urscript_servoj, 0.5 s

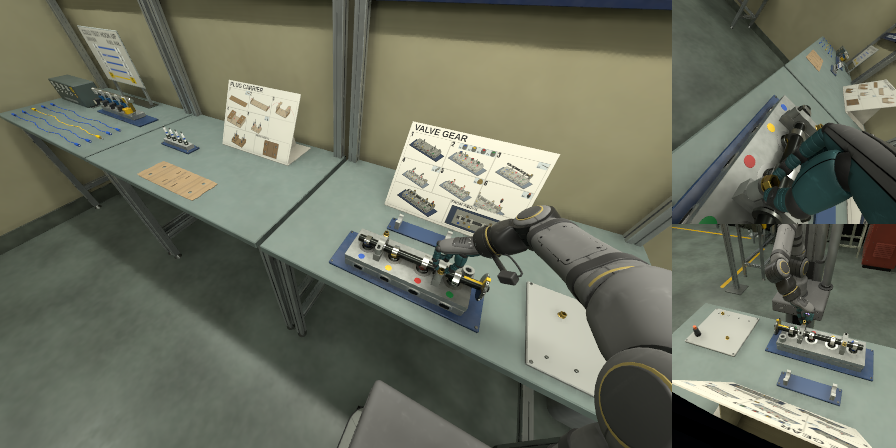R joints 12 10 19 105 38 63 -95, 428 142 108, 0 0 -100, 9 100 0, 2, tips 11 28 104, 14 49 106, 5 37 57. Torso joints 452. Base. Camera 11 198 596, 61 35 -71, 49 -87 0
servoj([0.2015, 0.1746, 0.3229, 1.8340, 0.6546, 1.0981, -1.6616])
rq_move(248)
set_thumb([0.011, 0.028, 0.104])
set_index([0.014, 0.049, 0.106])
set_middle([0.005, 0.037, 0.057])
set_torso([0.452])
set_base([0.000, 0.000, 0.0000])

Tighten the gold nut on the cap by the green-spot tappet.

servoj([0.3550, -0.1922, 0.6449, 2.1867, 0.2381, 0.4763, -0.1585])
rq_move(255)
set_thumb([0.015, 0.040, 0.100])
set_index([0.015, 0.036, 0.101])
set_middle([0.006, 0.037, 0.053])
